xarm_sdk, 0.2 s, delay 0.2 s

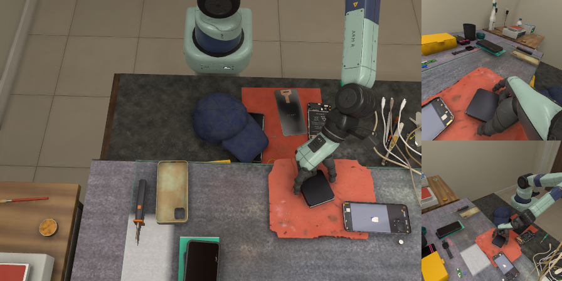R 520 256 19, 42 17 -89, 36 -93 0, 59, tips 15 -4 125, 15 96 125, 6 44 66, -10 41 58, -22 40 52. Camera 869 3 975, -44 -1 -90, -3 100 0
arm.set_servo_cartesian([519.7, 256.0, 18.6, -179.8, -27.0, 21.0])
arm.set_gripper_position(518)
arm.move_thumb(15.3, -3.7, 124.5)
arm.move_index(15.3, 95.9, 125.3)
arm.move_middle(6.4, 43.7, 66.0)
arm.move_ring(-9.8, 41.2, 58.2)
arm.move_little(-21.9, 40.0, 52.1)

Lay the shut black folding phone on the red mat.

arm.set_servo_cartesian([519.7, 256.0, 26.6, -179.8, -27.0, 21.0])
arm.set_gripper_position(512)
arm.move_thumb(15.3, -2.6, 124.6)
arm.move_index(15.4, 97.1, 125.2)
arm.move_middle(6.4, 43.8, 73.2)
arm.move_ring(-9.8, 40.8, 63.0)
arm.move_little(-21.4, 39.1, 57.3)
